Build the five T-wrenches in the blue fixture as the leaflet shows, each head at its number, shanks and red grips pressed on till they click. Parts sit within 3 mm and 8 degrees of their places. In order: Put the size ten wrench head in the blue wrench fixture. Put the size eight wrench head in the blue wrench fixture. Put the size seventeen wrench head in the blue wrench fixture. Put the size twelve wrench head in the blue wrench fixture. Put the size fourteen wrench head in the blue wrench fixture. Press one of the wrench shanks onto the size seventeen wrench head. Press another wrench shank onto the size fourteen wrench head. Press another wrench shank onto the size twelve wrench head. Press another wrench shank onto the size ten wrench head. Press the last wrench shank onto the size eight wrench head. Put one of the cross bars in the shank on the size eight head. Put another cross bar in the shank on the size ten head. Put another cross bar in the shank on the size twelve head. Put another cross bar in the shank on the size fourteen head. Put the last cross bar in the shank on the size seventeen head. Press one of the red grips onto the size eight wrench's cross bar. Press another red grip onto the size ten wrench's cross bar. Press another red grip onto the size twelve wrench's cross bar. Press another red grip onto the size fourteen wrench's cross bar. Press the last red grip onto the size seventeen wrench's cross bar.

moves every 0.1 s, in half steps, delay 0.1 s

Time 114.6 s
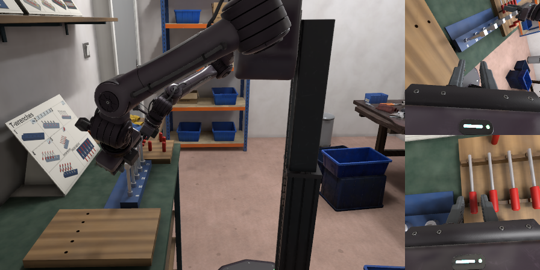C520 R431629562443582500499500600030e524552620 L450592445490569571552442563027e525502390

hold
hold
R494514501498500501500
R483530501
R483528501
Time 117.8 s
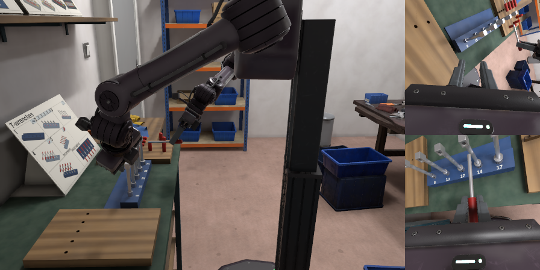C520 R473610520443578473499532595015e536557620 L450592445490569571552442563027e524502390

R501500392492500502500
R503500391492500502500
R503500391491500500500
R504500393491500500500e467520409
R501500401492500502500
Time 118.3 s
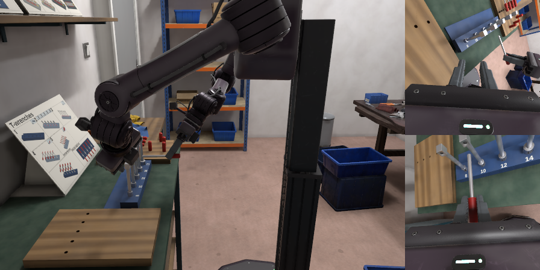C520 R473611490443575467500540592015e524566595 L451592445490569571552442563027e525502390

R485500430494500501500
R473498460496500500500
R475498485
R484498499
R493498503
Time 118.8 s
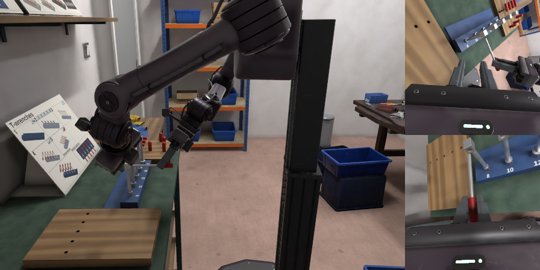C520 R468611478443574465500542591014e523567585 L451592445490569571552442563027e525502390

hold
hold
R501498502500498500500
R499498503
R495498504
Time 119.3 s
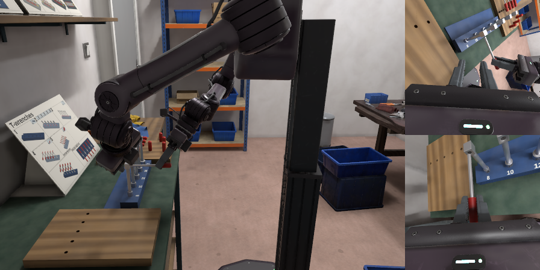C520 R467611478443574465499542591015e524568585 L451592445490569571552442563027e525502390

R489498505
R484498503
R478498501
R468498502
R457498502
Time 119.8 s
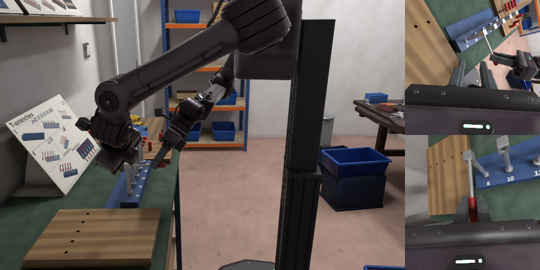C520 R461611479443574465499542591015e524568583 L451592445490569571552442563027e525502390

R453498502e491498480
R454498501e488496479
R468498502e491496484
R486496502
R497496503
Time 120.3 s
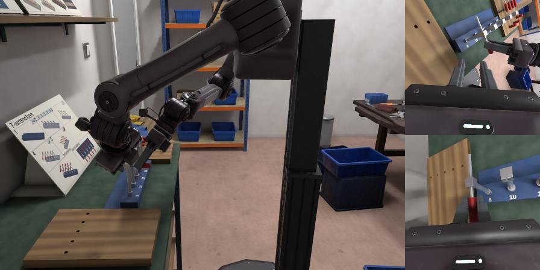C520 R450611478443574465499542591015e522567579 L450592445490569571552442563027e525502390

hold
R503498501
hold
hold
R503500501499500507500
R503502501499500512516
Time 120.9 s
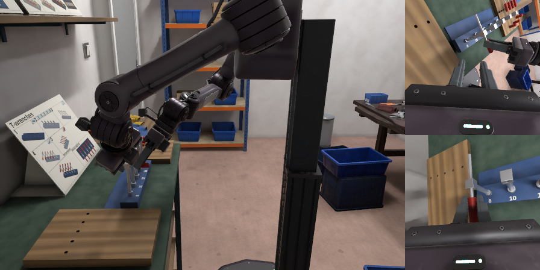C520 R450611478443574465499542591015e522567580 L451592445490569571552442563027e525502390

R502500504500500509500
hold
hold
hold
hold
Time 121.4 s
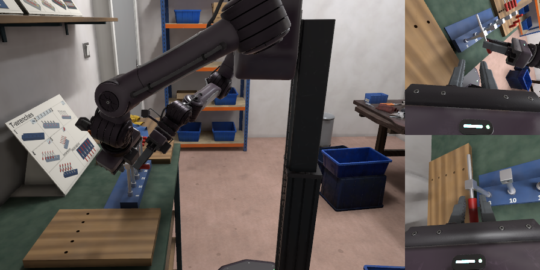C520 R450612479439571464497543590031e521566581 L451592445490569571552442563027e525502390

hold
hold
R521480512
R536464525
R528464556504498500500
R512474585506498499500e522498562
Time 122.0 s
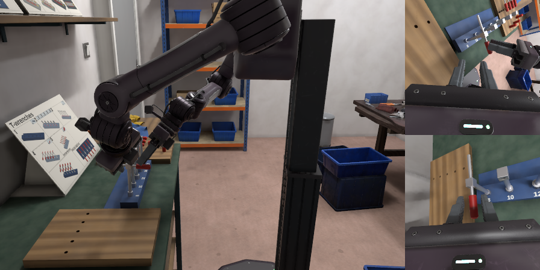C520 R454607482439571464496542591031e523567588 L450592445490569571552442563027e525502390

R494484602508500498500e528496566
R483492607510502498500
R481496608511502499500
R482496605511500499500
R482496605511500499500e537492542
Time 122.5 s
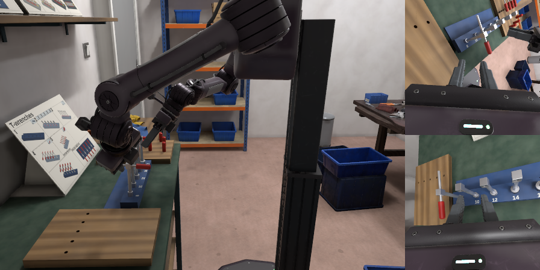C520 R451603510440574471497534594031e533566605 L450592445490569571552442563027e525502390

R483496607509502500500e532490540
R481498608510502498500e527488536
R479504609512500497500e520488530
R476510606513500499500
R474520602514502498500
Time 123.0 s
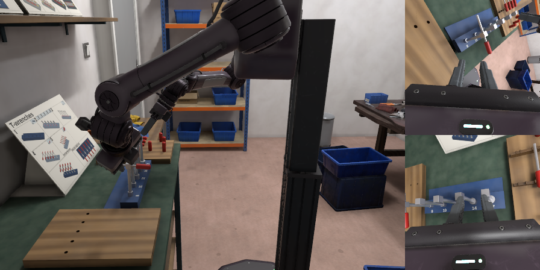C520 R445604540441578479497524597031e541562616 L451592445490569571552442563027e525502390

R472530597517502499500
R468542594519502498500
R466552588519502498500
R466560579520502500500
R477564559517500499500e478490506
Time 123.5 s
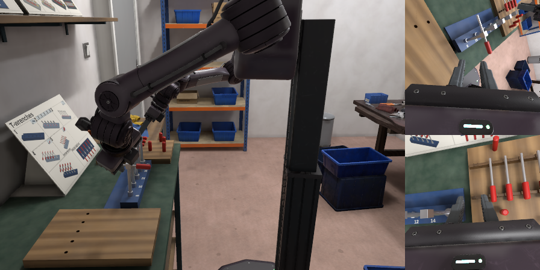C520 R435615565442581493499508600031e539558620 L451592445490569571552442563027e525502390

R485560540511500499500e479494498
R494544520
R501528506
R503514503
hold
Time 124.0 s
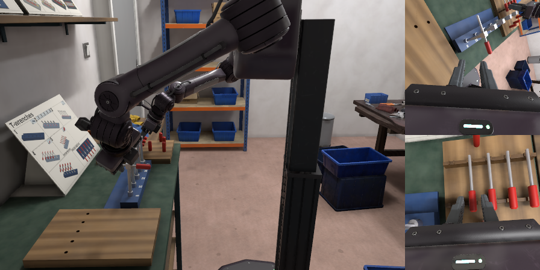C520 R432628573442582499499501600031e536557620 L451592445490569571552442563027e525502390

R503498501502500499500
R503498501
hold
R500502500
R488516499
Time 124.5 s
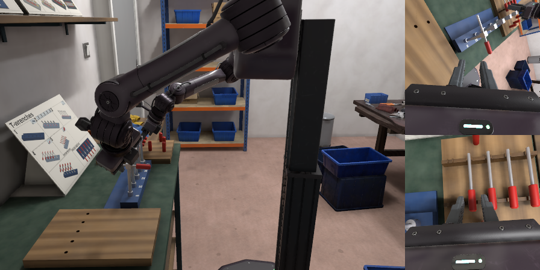C520 R432628573443582499499500600031e536557620 L451592445490569571552442563027e525502390

R478530499
R478528501
R487518500
R496510500
hold
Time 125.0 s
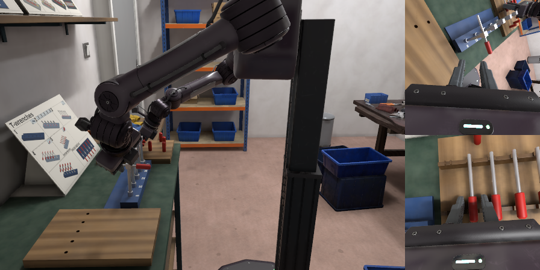C520 R427635572443582499499500600031e532559615 L450592445490569571552442563027e525502390

hold
R503496503499500503470
hold
R501500502500500500500
hold
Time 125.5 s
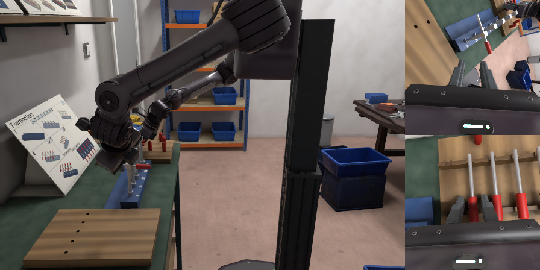C520 R427635572442581499499500600031e532559616 L451592445490569571552442563027e525502390

hold
hold
hold
hold
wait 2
R509472500
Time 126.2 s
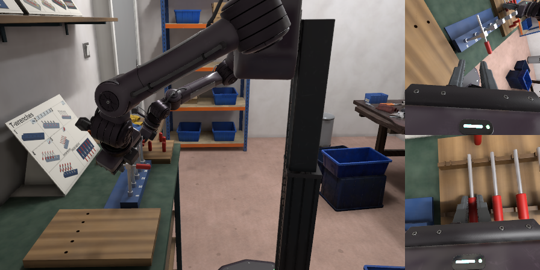C520 R427635572442582499499500600015e532559616 L451592445490569571552442563027e525502390

R519448498497500499500
R540438486496500500500
R562442472494500501500e535492528
R576452460491500500500e540492525
R586466452488500499500
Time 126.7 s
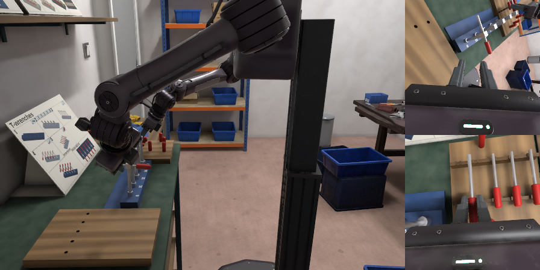C520 R437621568442581496499504600015e541557622 L451592445490569571552442563027e525502390

R587472449489500501500
R587474449489500501500
R586474447489500501500
R582474445489500501500e526490514
R576478436489500501500e513496505
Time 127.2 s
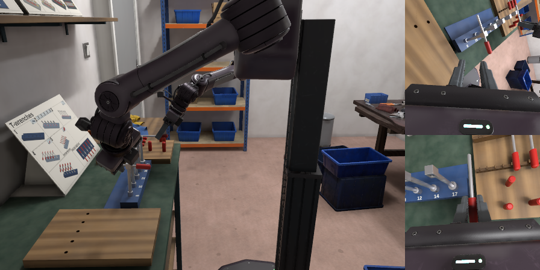C520 R461613553442581488499515599015e552554627 L451592445490569571552442563027e525502390

R564482424488500499500e500508491
R545488411489498501500
R526494402491498500500
R512498397493500499500
R505500396492500502500
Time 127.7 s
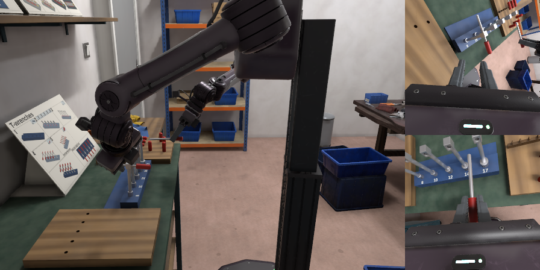C520 R474610529443580480499524597015e546561618 L451592445490569571552442563027e524502390

R503502397492500502500e438530432
R504502399492500502500e444526427
R501500403491500500500e456524423
R498500410493500499500e469520424
R485500439
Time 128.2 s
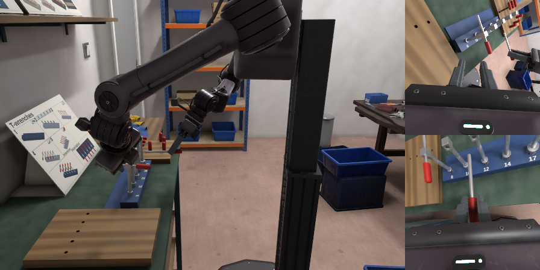C520 R474611501443578474499531595015e532568598 L451592445490569571552442563027e525502390

R474500468
R475498489
R485498500498498501500
hold
hold
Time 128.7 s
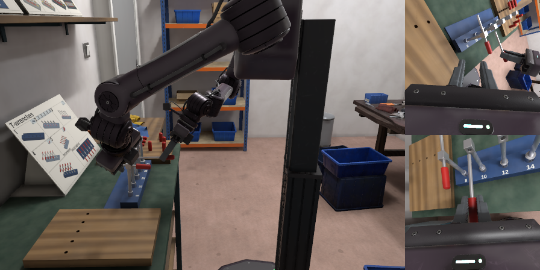C520 R468611494443578473499532595015e532570593 L450592445490569571552442563027e525502390

R503498501
hold
hold
R496498502500502500500
R492498502
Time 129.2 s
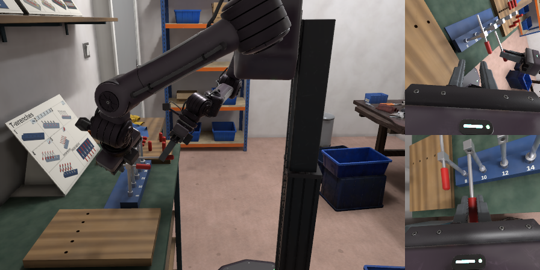C520 R468611494443578473499532595015e532570592 L451592445490569571552442563027e525502390

R489498501
R487498501
R486498502
R479498503
R466498502
